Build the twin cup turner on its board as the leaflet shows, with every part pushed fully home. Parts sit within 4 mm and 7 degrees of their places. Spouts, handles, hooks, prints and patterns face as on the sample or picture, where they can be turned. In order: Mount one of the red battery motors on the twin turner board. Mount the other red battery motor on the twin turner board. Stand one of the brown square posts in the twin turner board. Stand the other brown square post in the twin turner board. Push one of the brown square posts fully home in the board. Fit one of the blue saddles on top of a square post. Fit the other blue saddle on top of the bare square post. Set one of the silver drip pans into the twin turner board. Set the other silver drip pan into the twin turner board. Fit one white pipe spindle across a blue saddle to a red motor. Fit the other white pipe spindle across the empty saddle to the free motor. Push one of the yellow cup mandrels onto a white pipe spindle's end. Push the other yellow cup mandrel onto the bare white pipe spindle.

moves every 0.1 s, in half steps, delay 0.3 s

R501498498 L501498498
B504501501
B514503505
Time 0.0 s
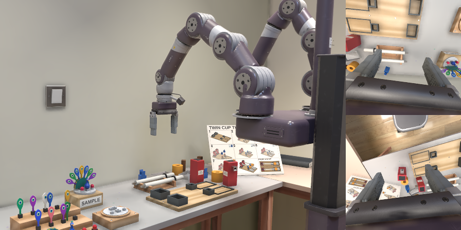C506 R588546665500600499421500438094e618431641 L493558649500600500421500438094e526453611

B527505509
B540507513
B550509516
B555511517
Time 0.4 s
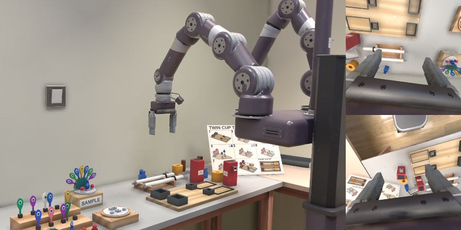C506 R585546666500600499422499437094e616431642 L491558649499600500422500437094e524453612

B555511517
B553511517
B546509516
B536507512
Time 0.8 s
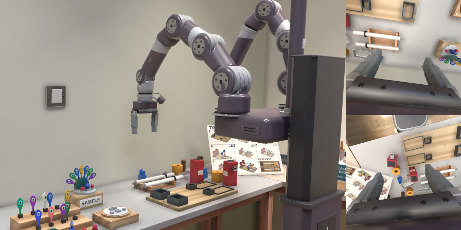C506 R560547682500600499425499433094e592431659 L467559660500600500425500433094e503453624

R507498496 B523504507
B510502503
hold
hold
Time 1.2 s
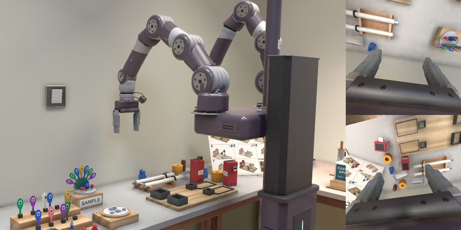C506 R544547690501600499428500431094e577431668 L452559665500600500428500431094e489453630

hold
hold
hold
hold
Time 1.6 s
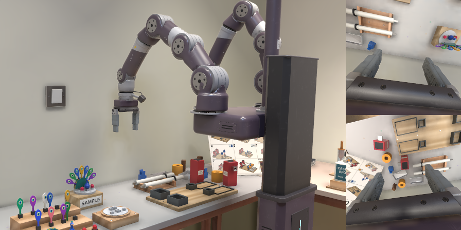C506 R545546689500600499428499431094e577431669 L453558664499600500428500431094e489453630

hold
hold
hold
hold
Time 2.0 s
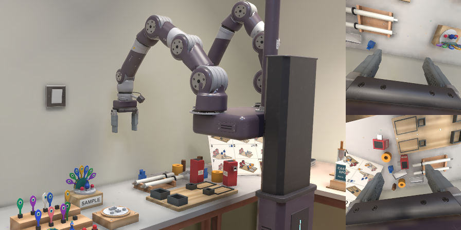C506 R544547690500600499428500431094e576431669 L452559665500600500428500431094e488453630

R513518504500504500480 L495504480501504501460
R527540507500508500500 L488510459504508504460
R544562510500514500500 L479516433507514507470
R556578515501516501500 L475520415508518506500
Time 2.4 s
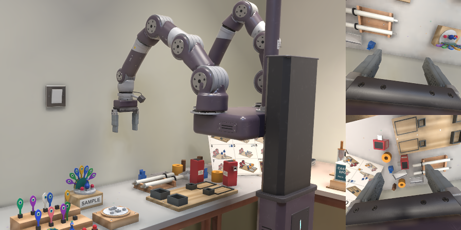C506 R545547690500600499428499431094e577431669 L452558664500600500428500431094e489453630

R562590518501518501500 L471522405510522507500
R565596520501520501500 L469524399511522509500
R561590519503520500500 L470526404510520507500
R558586516501518501500 L473524406507520507500
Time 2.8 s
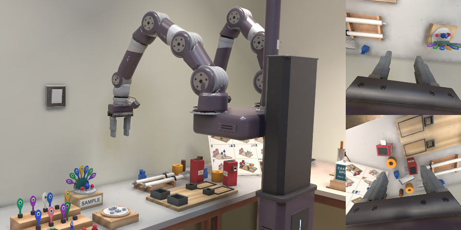C506 R554561693500600499421499439074e572436677 L447563649496600506420501439052e485451623

R552580513501516501500 L477524416507518507500
R547574510500514500500 L480524428508516506500
R532558510503510500500 L485522448506512503500
R520544506503506500500 L490520462503508503500
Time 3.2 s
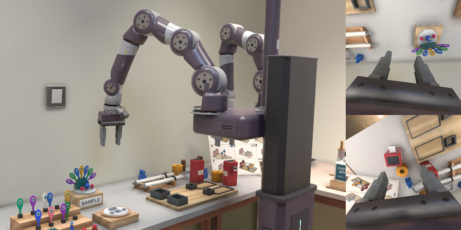C506 R566581696500600499413499450074e568451693 L441568629493599514412500452052e479452610

R508524503 L496512482
hold
R503500500500500500500
hold
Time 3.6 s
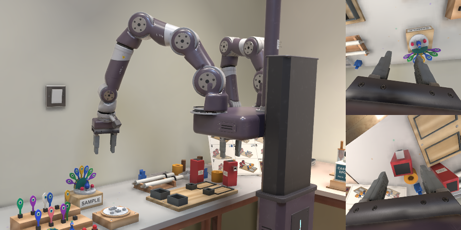C506 R572592698500600500410500456074e569465703 L437573619492598519409500459052e475456601

hold
L501498499
hold
R503498500
R503496500
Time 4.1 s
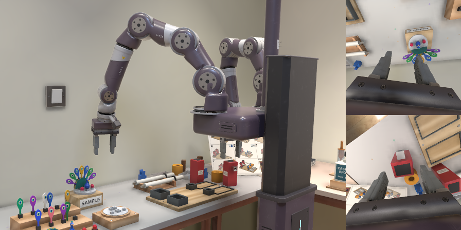C506 R572593698500600500410500456074e569466704 L437573619492598519409500459052e474456601

L504496499
hold
hold
hold
R501526499
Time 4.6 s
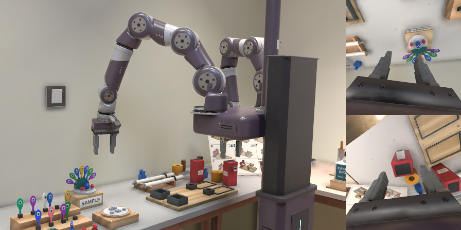C506 R572592699500600500410500456074e569466704 L437573619491598519409500459052e475456601

R503554497
R504572496
R503574497
R503564497501500501500
R501544499
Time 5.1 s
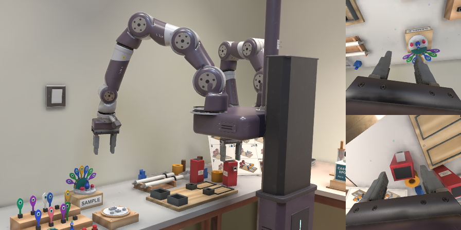C506 R572598698500600500410500456074e567472706 L437573619491598519409500459052e475456601

R503522497
hold
hold
R501498499500500500460
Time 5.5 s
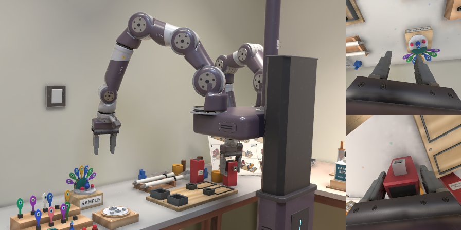C506 R573612698500600500410500456074e565486710 L437573619491598519409500459052e475456601

R501498499500500500460
R501498501500500500460
R501498501500500500490
R503498500500500500490 L501498499
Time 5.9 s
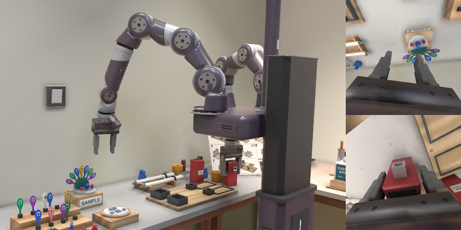C506 R573612698500600500410500456056e565487710 L437573619492598519409500459052e475456601

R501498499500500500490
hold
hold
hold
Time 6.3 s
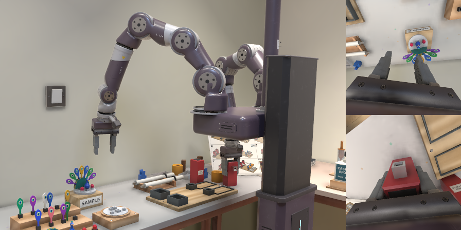C506 R573612698500600500410500456055e565487710 L437573619492598519409500459052e475456601

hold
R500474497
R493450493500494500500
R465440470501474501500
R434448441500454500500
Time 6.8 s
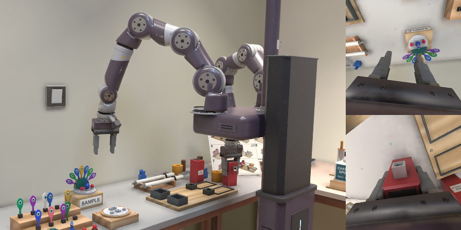C506 R573611698500600500410500456055e565485709 L437573619492598519409500459052e475456601

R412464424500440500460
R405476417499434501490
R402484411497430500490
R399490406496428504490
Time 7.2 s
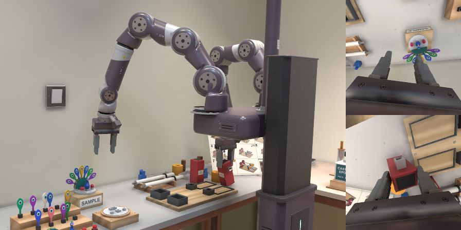C506 R563601690500600501423501437058e557476700 L437573619491598519409500459052e475456601

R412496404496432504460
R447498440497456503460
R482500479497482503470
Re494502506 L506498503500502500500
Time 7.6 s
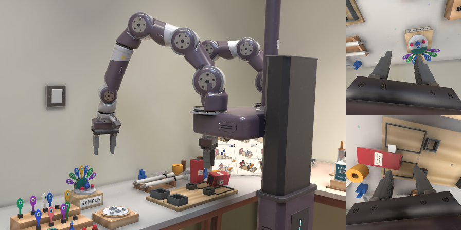C506 R543598672501600501462502408045e541471674 L437573618492598519409500459052e475456601

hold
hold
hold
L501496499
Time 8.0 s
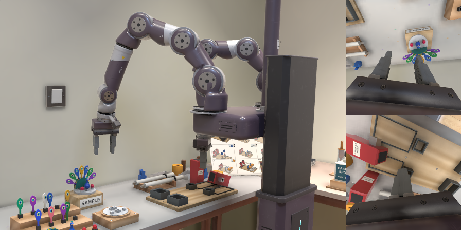C506 R538598667500600500475500403000e538471667 L437573619492598519408500460052e474456601

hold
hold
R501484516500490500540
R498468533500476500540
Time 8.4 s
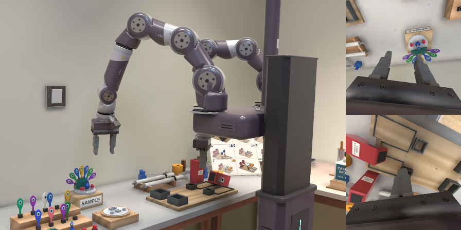C506 R538598667500600500475500403000e538471667 L437573618492598519408500460052e474456601

R495464558500456500540
R492470581501440499540
R489476595503432500533
R489482595503432500500
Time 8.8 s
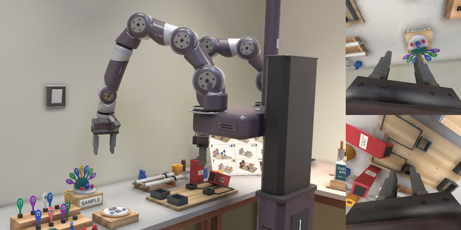C506 R537594671499600499487499401040e540468670 L437573619492598519408500460052e474456601

R491488576501446499500
R492492555501460499500
R494494542503468500500
R495496538500472500500
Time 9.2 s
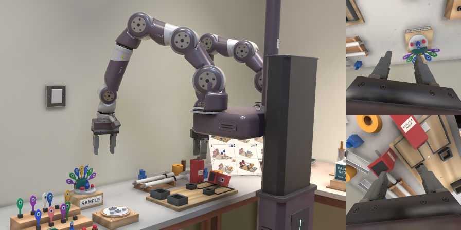C506 R536590690500600500534500406073e543464684 L437573619492598519408500460052e474456601

R495502538500474500500
R495512535500476500500
R496510524497484500500
R498502510
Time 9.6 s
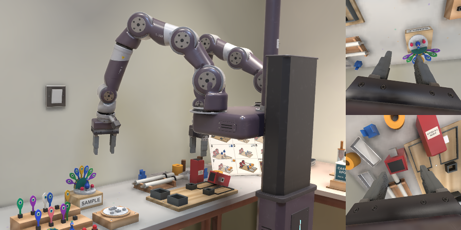C506 R534590700500600501557501418073e543464693 L437573618492598519408500460052e474456600

hold
hold
hold
R504512499
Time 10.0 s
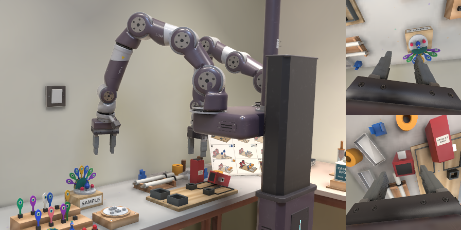C506 R533591703501600500563500422073e543465695 L437573619492598519408500460052e474456601

R506526500
R507532501
R507532501
R506548497
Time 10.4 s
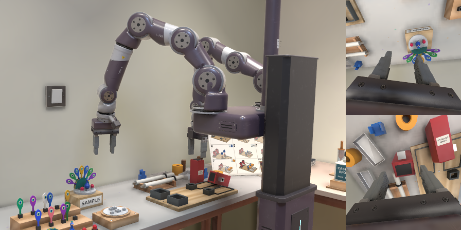C506 R534594703500600500563500422073e542468696 L437573619492598519408500460052e474456601

R503568497
R501564499500500503500
R501546499
R504524499
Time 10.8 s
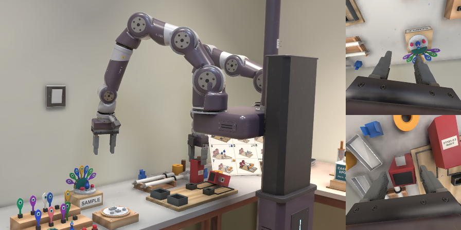C506 R534605703501600500563499422073e539478699 L437573619492598519408500460052e474456601

hold
hold
R501498499500500500460
R500500500500500500460
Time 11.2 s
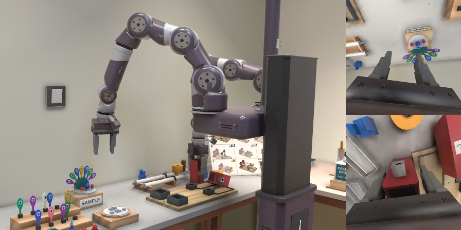C506 R534612703500600500563500422073e538485700 L437573619492598519408500460052e474456601

R503500500500500500460
R503500500500500500490
R503500500500500500490
R503500500500500500490
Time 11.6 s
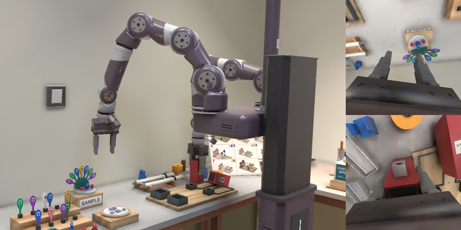C506 R534611702499600500563500422055e538485700 L437573619492598519408500460052e474456601

hold
hold
hold
hold
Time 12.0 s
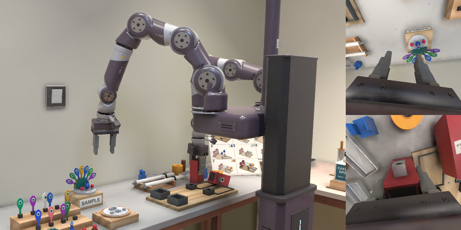C506 R534611703500600499563500422055e538485700 L437573619492598519408500460052e474456601

R503476500
R501454496
R490440470
R482440436500498500500
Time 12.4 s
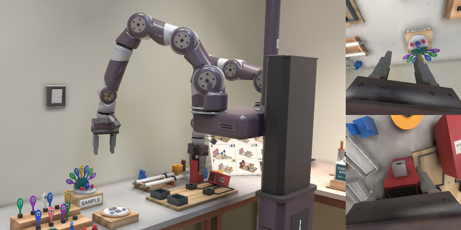C506 R535611702500600499563499422055e538485700 L437573619492598519408500460052e474456601

R474458408
R470478392500496500500
R464488384
R460492388499496501500
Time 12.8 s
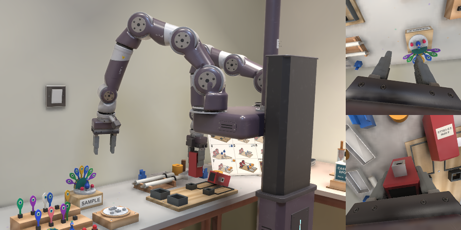C506 R530599691500600500563500423055e535472688 L437573619492598519408500460052e474456600

R454492391499496501500
R447492395500496503500
R440492402499496501500
R432492405500496500500
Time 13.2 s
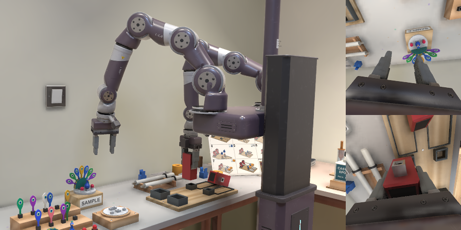C506 R523598671500600500565500424055e530471672 L437573618492598519408500460052e474456601

R425490412500496500500
R423490424500496503500
R433494437500496503500
R444498449
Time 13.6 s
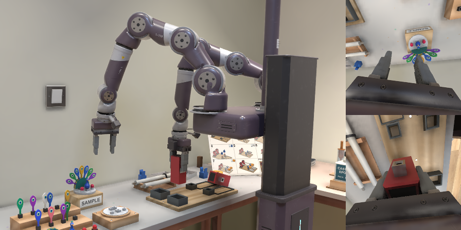C506 R509597650501600500567500426055e527472652 L437573619492598519408500460052e474456601

R458506463499498501500
R472514474
R485510487
R496500496
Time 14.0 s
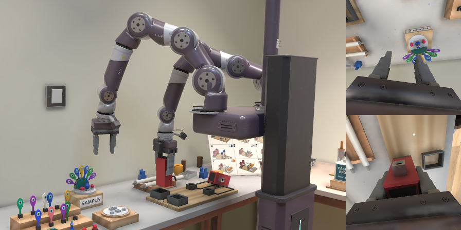C506 R495597638500600501569500428055e526476642 L437573619492598519408500460052e474456601

hold
hold
hold
hold
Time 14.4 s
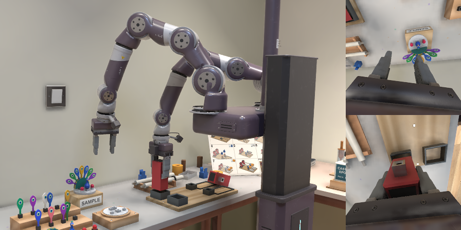C506 R492599635500600500569500428055e525480640 L437573619492598519408500460052e474456601

R504504504
R506510509
R506512509
R503512503
R503516500
R503518500
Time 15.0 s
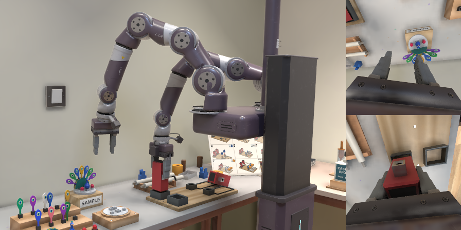C506 R493600636500600500569500428055e525481641 L437573618492598519408500460052e474456601

R503518500
R503520500
R503520500
R503520500
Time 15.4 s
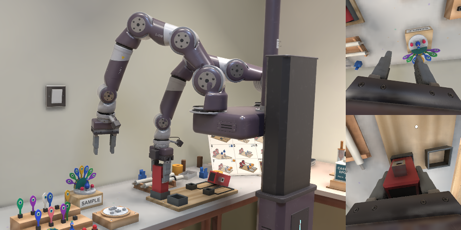C506 R493604637500600500569500428055e524485641 L437573619492598519408500460052e474456601

R503516500
R503498500
hold
hold
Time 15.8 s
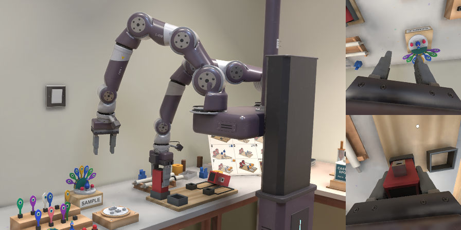C506 R493608637500600500569500428055e523488641 L437573619492598519408500460052e474456601

hold
hold
R503498500
R503500500500500500512
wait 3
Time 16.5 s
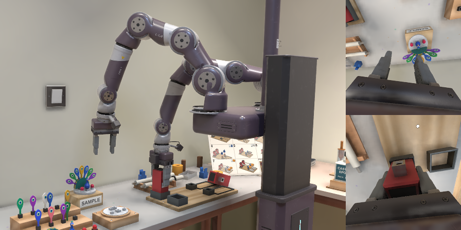C506 R493608637500600500569500428055e523488641 L437573619492598519408500460052e474456601

R501494499
R503472500
R504446501
R510416507501498501500
R521400516503492500506
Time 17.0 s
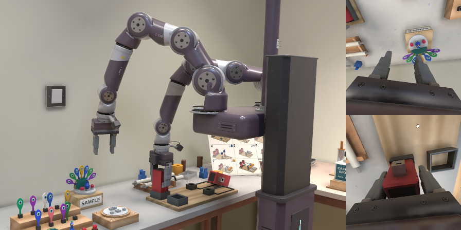C506 R493608637500600500569500428067e523488641 L437573619492598519408500460052e474456601

R548410537506480503500
R573432560507470504500
R591460573506466503500
R598478580503466503500
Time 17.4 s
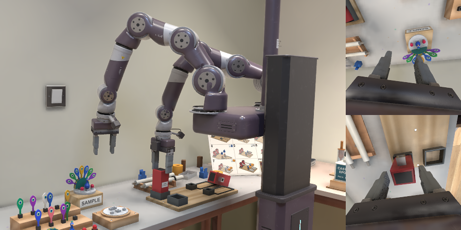C506 R495590639499600501572502431073e529468643 L437573618492598519408500460052e474456601

R597492579497472503500
R595498572493480501500
R598500572489488500500e533492588 Le499500501
R602500576484496501500
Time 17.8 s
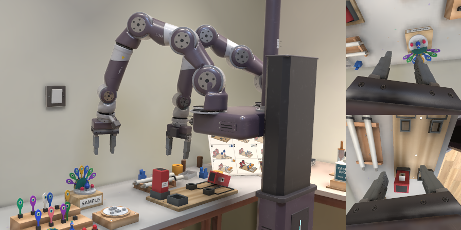C506 R512582653495600503585506448073e534458651 L437573619492598519408500460052e474456601

R605500576477508505500
R604498575472520508500
R600504573469530511500
R595508572470538515500
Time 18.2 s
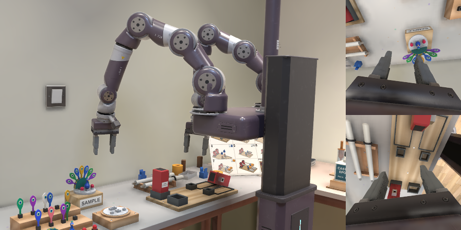C506 R532582668493600494590504456073e541456670 L437573618492598519408500460052e474456601

R583518562473540518500
R569530553476540521500
R550550540481532518500
R536568529489522514500
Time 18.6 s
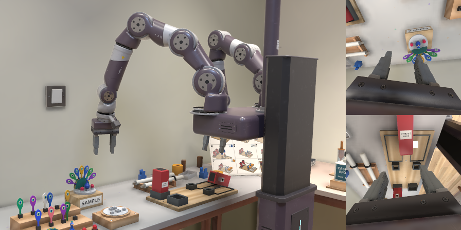C506 R551583683480595475579500439073e558459703 L437573619492598519408500460052e474456601

R520568514494512508500
R507558504
R501534501
R500512500
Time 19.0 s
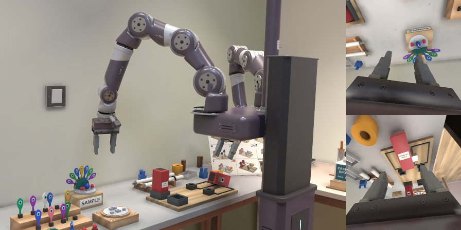C506 R562593692461586468563500422073e581475724 L438573619492598519408500460052e474456601

hold
hold
R487500524506512497463 L524502507496506496530
R471502553513526493500 L551508517489514491500
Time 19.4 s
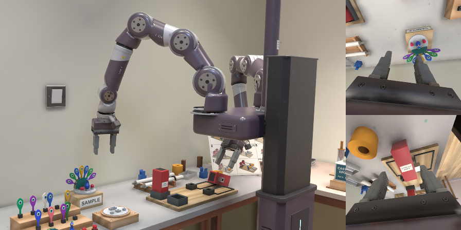C506 R563601693459586468561500421073e583484728 L437573619492598519408500460052e474456601

R452502583520540489500 L579514529479524487500
R440502607526554489500 L599518538473530487500
R432500620527562493500 L607520544479534496500
R434498624528566497500 L608520545487534504500
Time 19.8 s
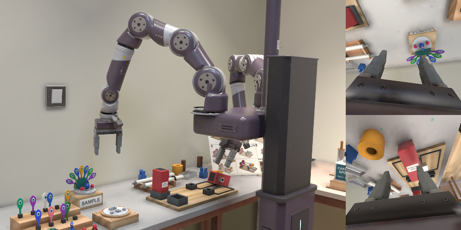C506 R559601700459589479551503414036e577482725 L444574621497599514406502466082e475455607

R437496621530570502500 L610520549498536510500
R441494614528572506500 L608518551511536514500
R448494607528576512500 L608520553518536519500
R458496597524578516500 L608520556522536520500
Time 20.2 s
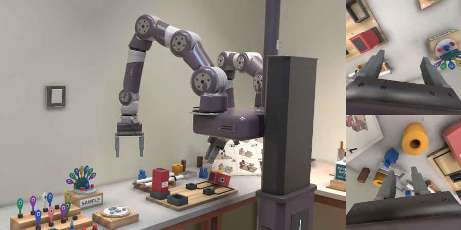C506 R547602723462592510514516402036e567480720 L463579630500600500401500487082e481455619

R469496589522580520500 L610520561530538519500
R479494579520580523500 L610518561534540517500
R491494568518580524500 L611516559535542513500
R498496558515582527500 L613516561537544509500
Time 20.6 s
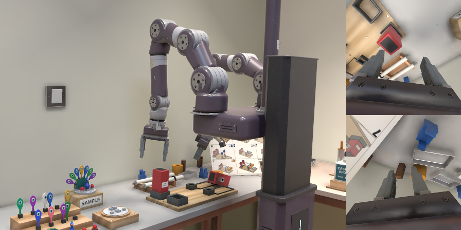C506 R536602746471585545461533414036e556484714 L486583642489599511402487513082e495457633

R502498551512584533500 L615518561537546503500
R507502547508584534500 L614518556534546498500
R509508544505586534500 L608518553526542492500
R510518538502582534500 L606518551517538486500
